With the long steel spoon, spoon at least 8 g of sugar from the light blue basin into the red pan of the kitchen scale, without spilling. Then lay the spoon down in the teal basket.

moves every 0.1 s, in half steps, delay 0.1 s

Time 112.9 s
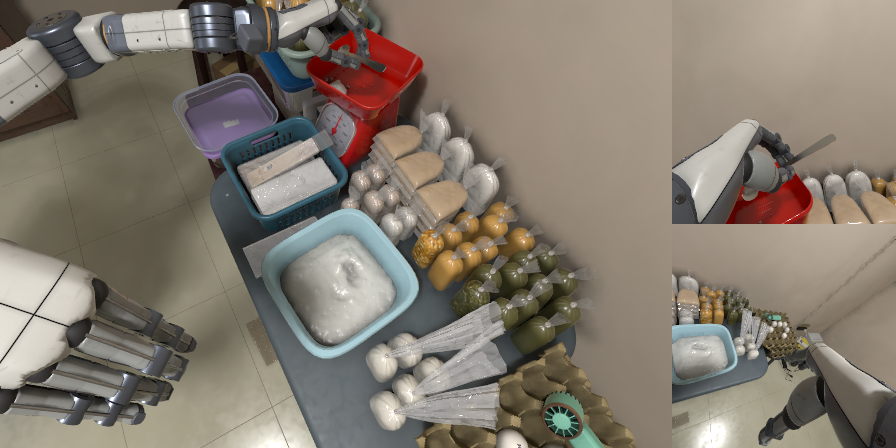C561 R464568264500600500596500471096t515488623i521606624m504606625r487607622l472604602e397547226 L516594380572569493440557443003t515463624i523444625m506444625r490457556l478458551e402594380

L476502481507526526500t501487495m500505498
L473506477506526523500
L473510477506526523500
L471512478508528524500
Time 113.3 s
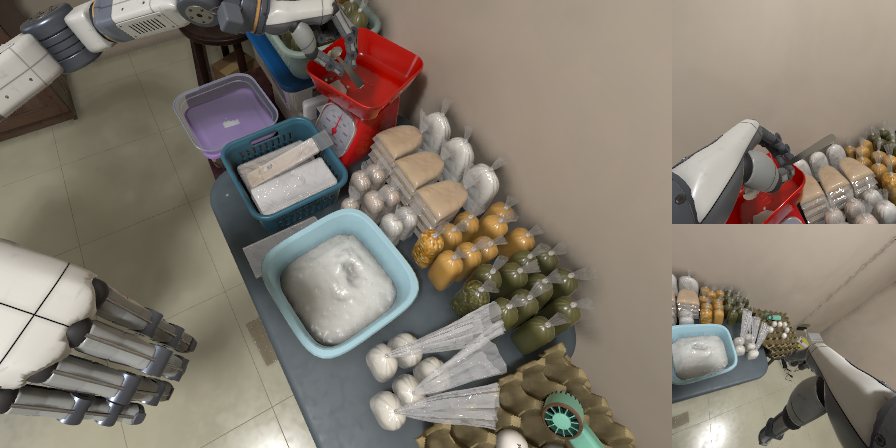C561 R464568264500600500596500471096t515488623i521606624m504606625r487607622l472604602e397547226 L510595375555582484421546459003t515462624i523444625m507444625r490457556l478458551e401592380

L471516478508528524500
L471518478508526524500
L469524477511526523500
L466530478511526522500
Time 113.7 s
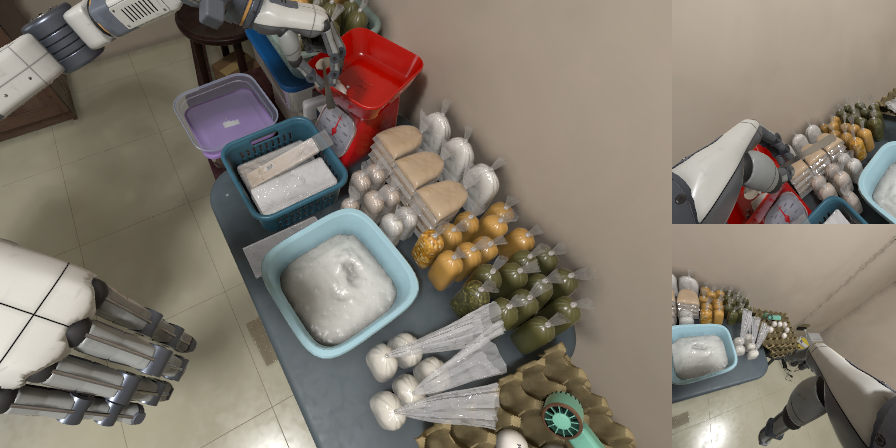C561 R464568264500600500596500471096t515488623i521606624m504606625r487607622l472604602e397547226 L502599370535591479407531480003t515462624i523444625m507444625r490457556l478458551e402592380

L466538478511526522500
L464548477513526522500
L464558477514526521500
L464574479518524518500
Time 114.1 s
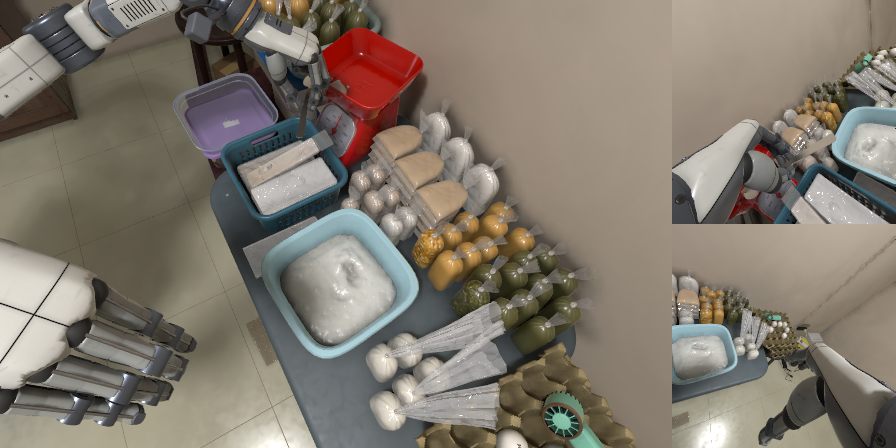C561 R464568264500600500596500471096t515488623i521606624m504606625r487607622l472604602e397547226 L494608365515597483401516502003t515462624i523444625m507444625r490457556l478458551e402592380

L462588478520524514500
L465590480517520511500
L472588485514516507500
L482584491509510505500
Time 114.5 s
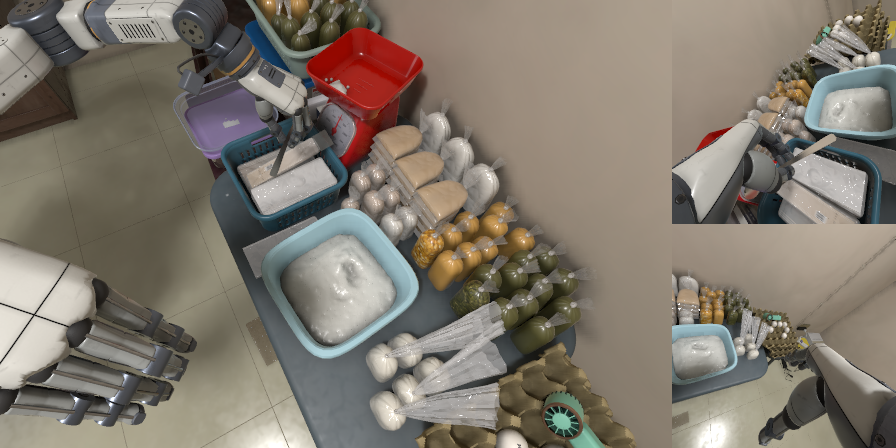C561 R464568264500600500596500471096t515488623i521606624m504606625r487607622l472604602e397547226 L486625360502600495402503520003t515462624i523444625m507444625r490457556l478458551e397590382

L491570495504504502500
L495550497
L498530499
L500514500
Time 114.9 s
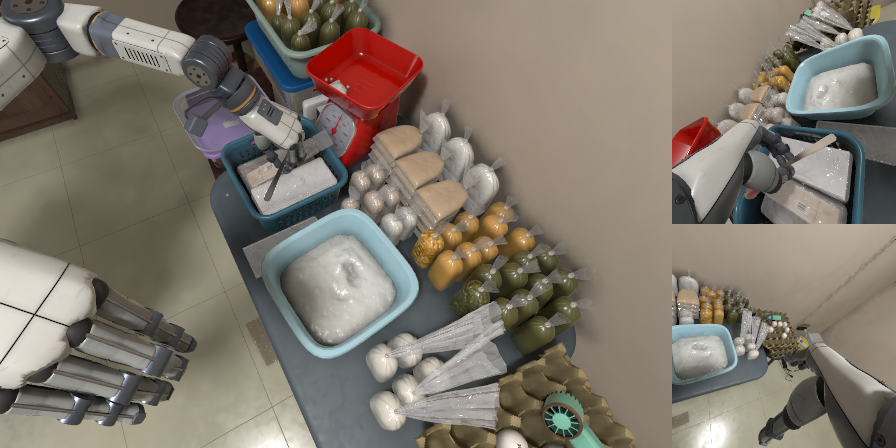C561 R464568264500600500596500471096t515488623i521606624m504606625r487607622l472604602e397547226 L483641359500600500403500525003t515462624i523444625m507444625r490457556l478458551e395589383

hold
hold
hold
L500502500
L500506500
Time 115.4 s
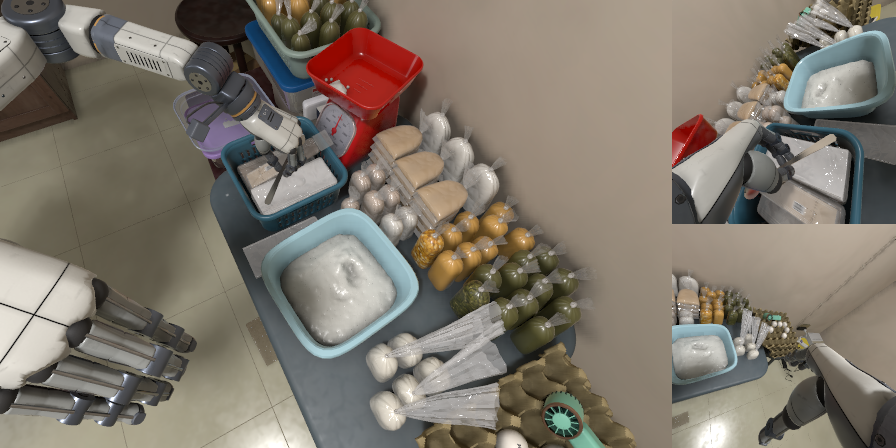C561 R464568264500600500596500471096t515488623i521606624m504606625r487607622l472604602e397547226 L483643359500600500403500525003t515462624i523444625m507444625r490457556l478458551e395589383

L497510501
L496510500
L496508500
L496508498
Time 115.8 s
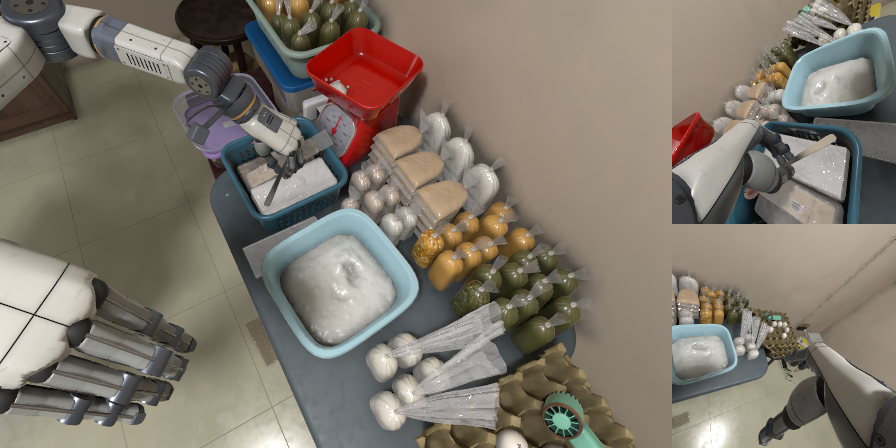C561 R464568264500600500596500471096t515488623i521606624m504606625r487607622l472604602e397547226 L482645359500600500403500525003t515462624i523444625m507444625r490457556l478458551e395589383

L496510498
L496510500
L497510501t502488496
L500510500
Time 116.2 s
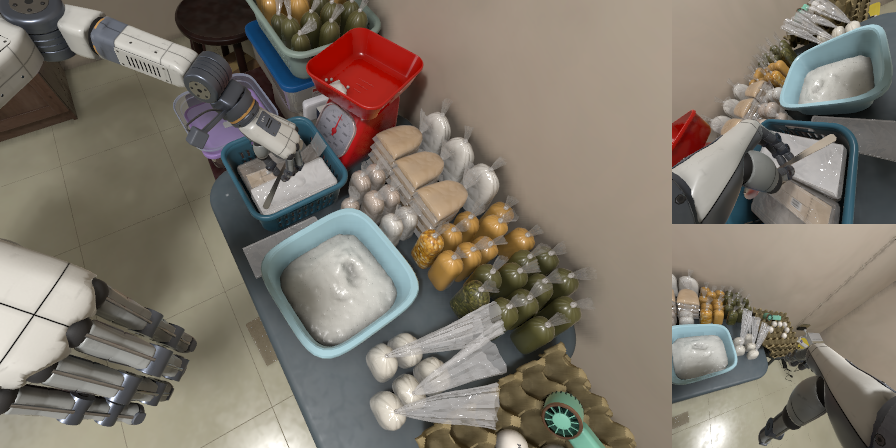C561 R464568264500600500596500471096t515488623i521606624m504606625r487607622l472604602e397547226 L482647359500600500403500525003t515462624i523444625m507444625r490457556l478458551e395589383

L500510500
L500510500
L500510500
L500510500
